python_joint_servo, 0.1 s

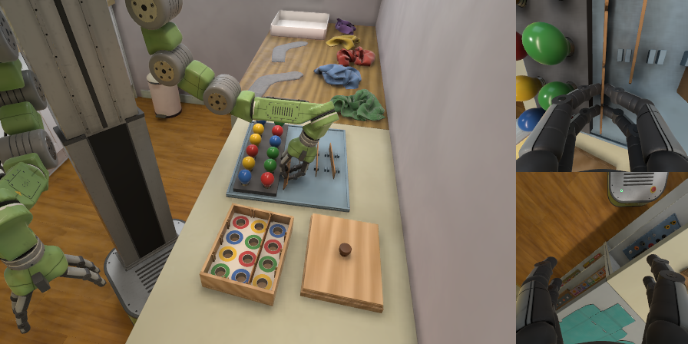R joints 14 -21 72 62 119 149 15, 459 -293 148, 0 0 -100, 0 100 0, 126, tips 18 -74 147, 18 74 147, -18 74 147, -18 -74 147. L joints 35 5 45 41 124 145 -52, 404 418 39, -26 -22 -94, 71 62 -34, 0, tips 19 7 146, 18 -6 146, -18 -7 146, -18 7 147. Torso joints 803. Base. Camera 958 -186 784, -56 48 -67, 64 77 0
right.servo_j([0.249, -0.359, 1.249, 1.082, 2.081, 2.597, 0.260])
right.gripper.move(0.126)
right.move_thumb(0.018, -0.074, 0.147)
right.move_index(0.018, 0.074, 0.147)
right.move_middle(-0.018, 0.074, 0.147)
right.move_ring(-0.018, -0.074, 0.147)
left.servo_j([0.619, 0.093, 0.790, 0.724, 2.161, 2.536, -0.909])
left.gripper.move(0.000)
left.move_thumb(0.019, 0.007, 0.146)
left.move_index(0.018, -0.006, 0.146)
left.move_middle(-0.018, -0.007, 0.146)
left.move_ring(-0.018, 0.007, 0.147)
torso.move(0.803)
base.move(0.000, 0.000, 0.000)

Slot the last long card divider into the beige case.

left.servo_j([0.618, 0.091, 0.803, 0.718, 2.152, 2.548, -0.917])
left.move_thumb(0.019, -0.025, 0.123)
left.move_index(0.018, 0.037, 0.110)
left.move_middle(-0.018, 0.035, 0.111)
left.move_ring(-0.018, -0.036, 0.111)
